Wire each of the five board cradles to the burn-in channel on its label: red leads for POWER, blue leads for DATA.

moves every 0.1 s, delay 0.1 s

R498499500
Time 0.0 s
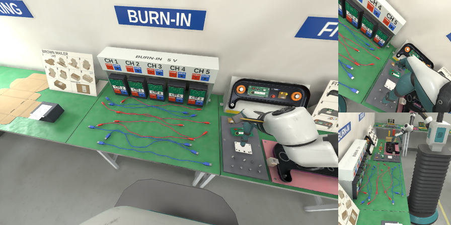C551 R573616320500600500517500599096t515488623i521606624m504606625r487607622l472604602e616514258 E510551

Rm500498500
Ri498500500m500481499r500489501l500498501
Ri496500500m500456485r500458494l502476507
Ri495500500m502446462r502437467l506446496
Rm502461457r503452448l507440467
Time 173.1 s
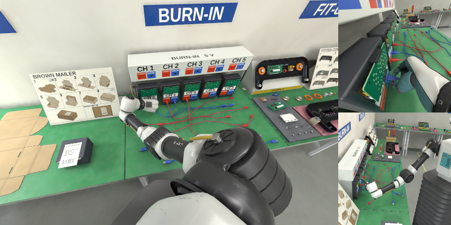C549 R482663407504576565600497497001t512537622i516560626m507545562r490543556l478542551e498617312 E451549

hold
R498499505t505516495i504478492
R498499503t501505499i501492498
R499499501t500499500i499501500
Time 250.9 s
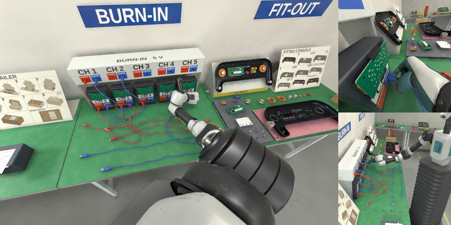C549 R544664426499574567600495507000t512537622i515560626m506545563r490543556l478542551e547620318 E451549

hold
R496499505t503511497i503484495
R497499503t501500500i500499500
R498499501t500498500i500502500
R499498498t500496500i500503499
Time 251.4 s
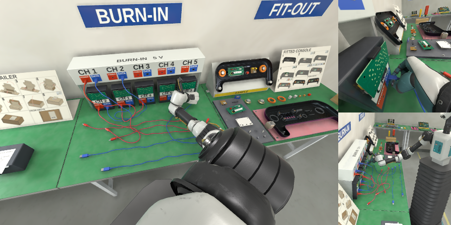C549 R544664426498574568600495508003t512536622i515563627m506545563r490543556l478542551e548620317 E451549

R500496494t501492501i500505499m500500502r500499502l500499501
R501491488t502493501m500501504r500500504l501498505
R503485480500498500500i500502499m500499504r500499504l500499503
R504479472499497500500t502498501i500499500m500498507l501498503
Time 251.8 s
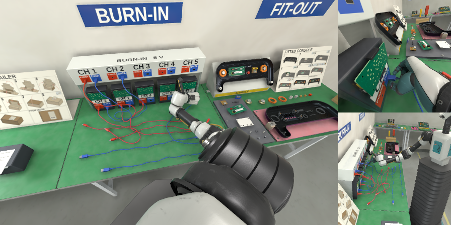C549 R545661421498574568599495509013t513529623i515568625m506545566r490542560l478540555e554620314 E451549

R505475462498494500500m500499506r500497504l501498503
R502474455497491499500t501499501m500501504r500498504
R497480452497490499500m500500502r500499504
R491488455497491499500m500500502l500500501
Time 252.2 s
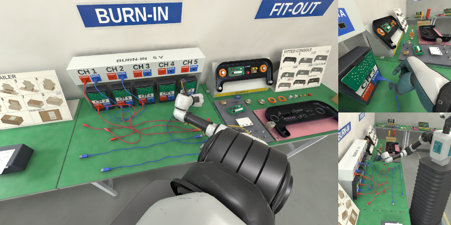C549 R545652405491575565598495519013t515527624i515567626m506544572r490540564l479538557e576612308 E451549

R489496464497493500500r500500502l500500501
R489501476498495500500
R492502487l500501501
R496501495
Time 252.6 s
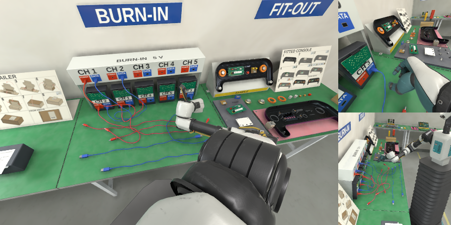C549 R542652395487577562596495526013t515527624i515567626m507544574r490540566l479538559e582610304 E451549

hold
Rl500500501
hold
B501502501
B506511504
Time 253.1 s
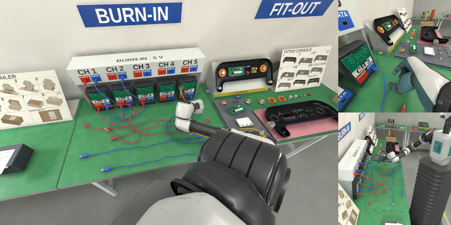C549 R541653394487577562596495526013t515527624i515567626m507544574r490540566l478539560e581610304 E451549

B513523509
B520535515
B525545519
B528552521
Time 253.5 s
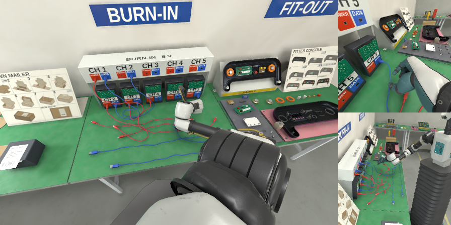C549 R540652394487577562596495527013t515527624i515567626m507544574r490540566l478539560e579610303 E451549

B529553521
B528552521
B526548520
B522540517
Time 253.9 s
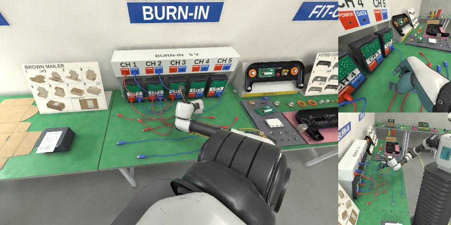C549 R542652394487577562596495526013t515527624i515567626m507544574r490540566l478539560e583610304 E451549

B516529512
B509517507
hold
hold
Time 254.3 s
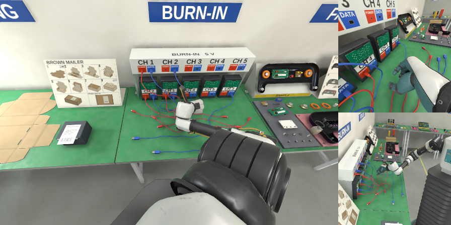C549 R543652395487577562596495526013t515527624i515567626m507544574r490540566l478539560e584609305 E451549

hold
hold
hold
hold
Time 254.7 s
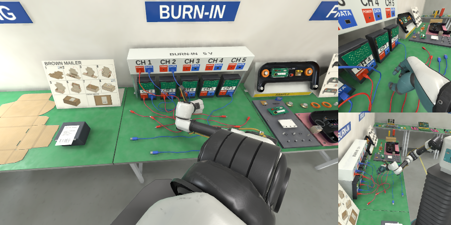C549 R541652394487577562596495526013t515527624i515567626m507544574r490540566l478539560e581610304 E451549

hold
hold
hold
hold
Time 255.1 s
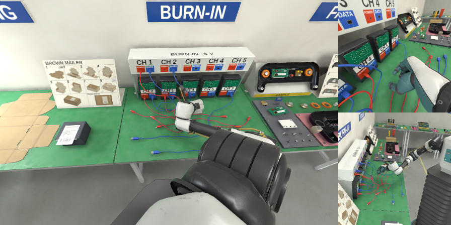C549 R542652394487577562596495526013t515527624i515567626m507544574r490540566l478539560e582610304 E451549

hold
R495495489500497500500
R490492479500493500500
R483492469500487500500
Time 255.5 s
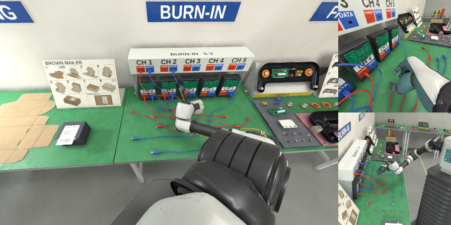C549 R540651390484577562595495530013t515527624i515567626m507544574r490540566l478539560e585607303 E451549

R478495464500483501500
R475498461499478501500
R473500461499475501500
R473502463499474500500
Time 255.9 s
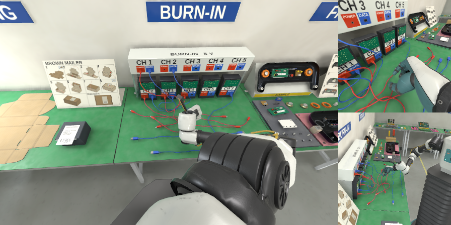C549 R530650376467577554583496556013t515527624i515567626m507544574r490540566l478539560e593601298 E451549

R473503464499473501500
R473503466499473501500
R473504465499473501500
R473504465499473501500
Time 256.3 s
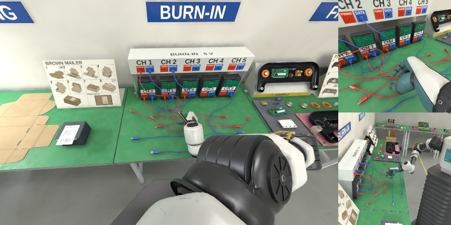C549 R520652361450577538558497581013t515527624i515567626m507544574r490540566l478539560e600594293 E451549

R473504464499473501500
R472504463499473501500
R471506462499473501500
R471509461499474500500
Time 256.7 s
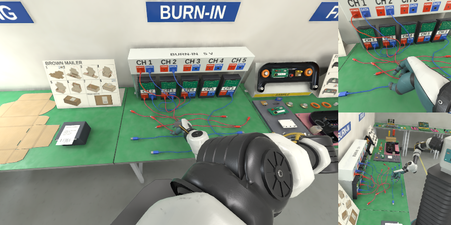C549 R509654346439577517525499597013t515527624i515567626m507544574r490540566l478539560e603591288 E451549

R471512462499476500500
R473514466499480501500
R475517470499484501500
R480519477500490501500
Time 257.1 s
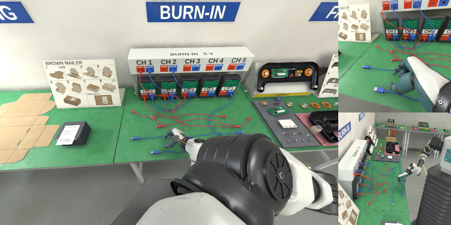C549 R500659332436577498497500600013t515527624i515567626m507544574r490540566l478539560e596606265 E451549

R485520485500495500500
R492516492
hold
hold
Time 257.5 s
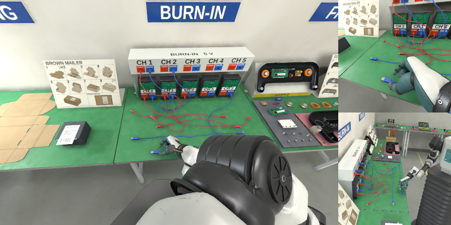C549 R497666327436577496493500600013t515527624i515567626m507544574r490540566l478539560e588613253 E451549

hold
hold
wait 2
R497500500
hold
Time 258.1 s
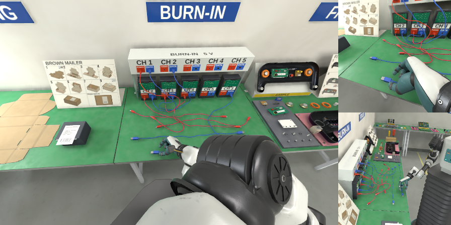C549 R497665327436577496493500600013t515527624i515567626m507544574r490540566l478539560e588613253 E451549

hold
hold
R494503499
R490508499
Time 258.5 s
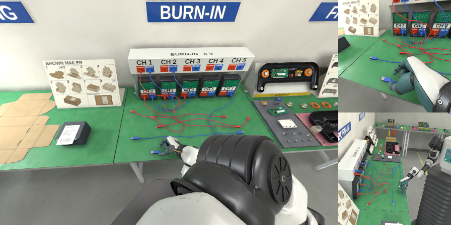C549 R496666327436577496493500600013t515527624i515567626m507544574r490540566l478539560e586614252 E451549

R488512499
R491513499500499500500t500505500i500494500
R493510499
R496507500t500505500i500494500
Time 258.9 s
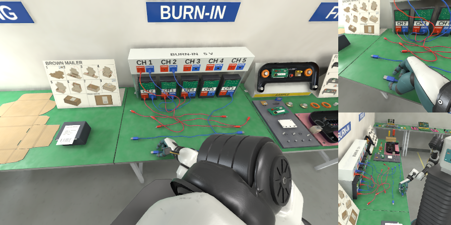C549 R493671327436577495492500600009t515530625i515564626m507544574r490540566l478539560e580619249 E451549

R497503500t500505500i501494500
R499502500t500505500i501493500
Rt500502499i501497499
Rt500508497i501491496m500500499r500500499l501500499
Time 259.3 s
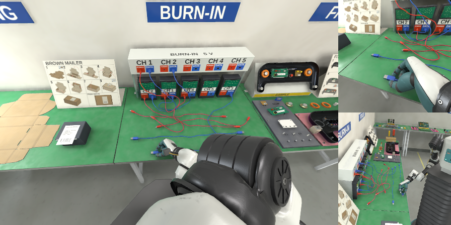C549 R492672327436576495492500600004t516533625i516559627m507544574r490540566l478539560e579619249 E451549

Rt500514495i502485494m500500497r500500497l501500497
Rt501519493i503483493
Rt501519494i503484494m500500497r500500497l501500497
R499496501m500500497r500500497l501500497
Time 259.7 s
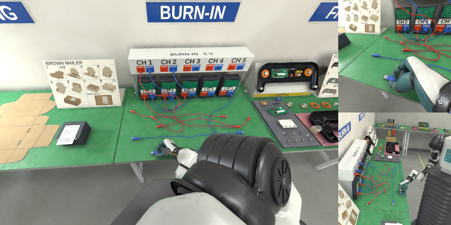C549 R492672327436576495492500600003t516533624i516557625m507544571r490540563l479539557e579619249 E451549

R500488502t500518494m500500497r500500497
R504478507500503500500t501515495i502486495m500500497r500500497l500500498
R511470515500508500500t501510497i501491497m500500497r500500497l500500498
R518469524500514500500t501508498i500492498m500500497l500501498
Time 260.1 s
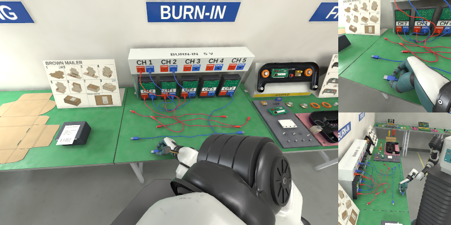C549 R494667329436577496495500600003t515534624i516558626m507544567r491540560l479539554e585616254 E451549

R523474531500518500500i501491497m500500497r500501498
R526480537500521500500t502511497i502488496l500501499
R527484539500523500500t502514496i502487495m500501498l500501499
R527488539500525500500t502516495i502486495r499501499
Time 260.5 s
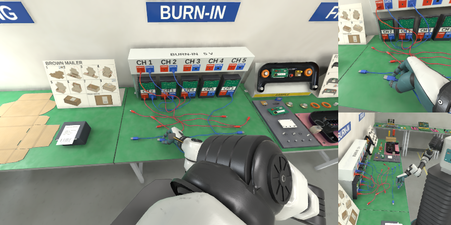C549 R503657342437577512519501598003t515533624i516558626m507544564r491540558l479540552e597605274 E451549

R527490538501525500500t502517494i503484494l500501499
R527491537501526499500t502518494r499501499
R527491534500526499500i503483493r500502499
R527491532500526500500t502517494
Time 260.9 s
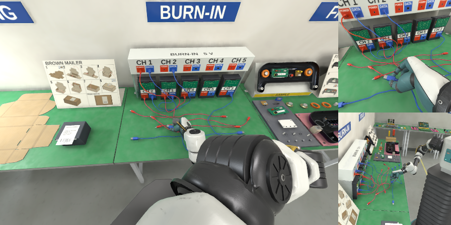C549 R514653358444576532550500587003t515534624i517558626m507545563r490541557l478542551e598599288 E451549

R527491532500527500500
R527492532500527499500
R526493533500527499500
R525495535500526499500
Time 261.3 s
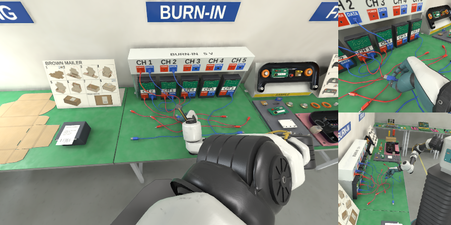C549 R526650371458576550577500564003t515534624i516558625m507545563r490543556l478542551e595597299 E451549

R525499538500526499500
R524503541499525500500
R524508545499524500500
R522511549500522500500
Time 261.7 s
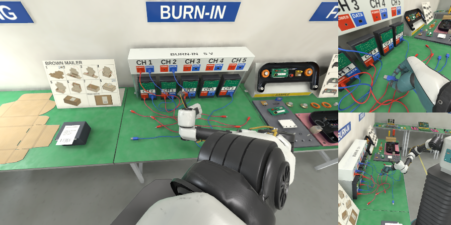C549 R537650387478577560594501534003t515534624i516558625m507545563r490543556l478542551e586605304 E451549

R521515551500521499500
R518518551500517499500
R513521546
R509520539501503500500
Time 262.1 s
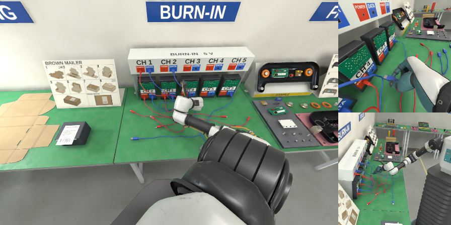C549 R546657407494577564600500509003t515534624i516558625m507545563r490543556l478542551e568616310 E451549

R506516529
R503510518
R500505508
R499500501500500499500t501515495i502485494
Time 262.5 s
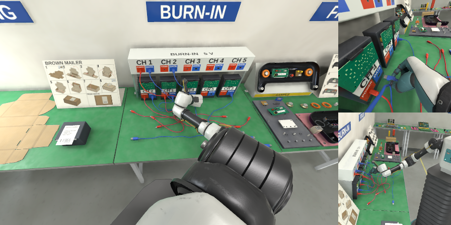C549 R548663418495577564600501508003t515534624i516558625m507545563r490543556l478542551e559618313 E451549

Rt501510497i502490497
Rt500508498i501492498
R500499499
Ri501491497
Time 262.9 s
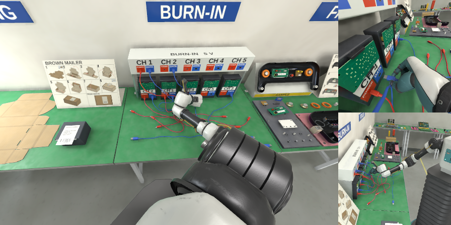C549 R548663418495577564600500507004t515533624i516559626m507545563r490543556l478542551e559618313 E451549

R500499501501502500500t501509498i502490497
R499498505502505500500
R499498508503507500500
R499498509
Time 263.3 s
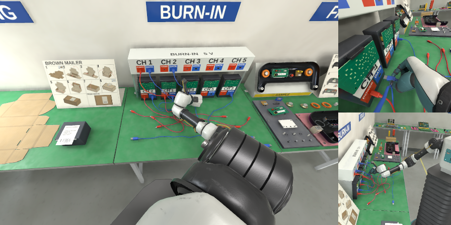C549 R548664419498576565600500503004t515533625i516558626m507545563r490543556l478542551e555619315 E451549

R499499508
R499498507
R499498506500501500500
R498497506500503500500
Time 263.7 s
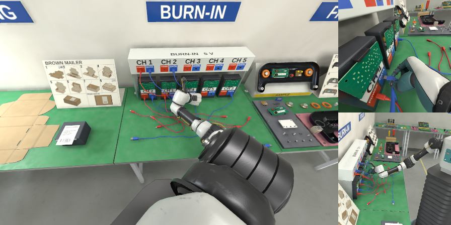C549 R548664423500575566600500500004t515533625i516558626m507545563r490543556l478542551e551619317 E451549

R497498506500504500500t501510497i501489496
R497498505t503512497i502487496
Rt503513496i502485495
Rt504514495i503483494
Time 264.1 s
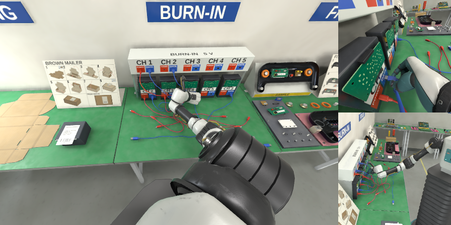C549 R548664424503575566600500496002t513535624i516559626m507545563r490543556l478542551e547618319 E451549

R498498503501500500500t504516495i504481493
Rt504517494i504479492
hold
hold
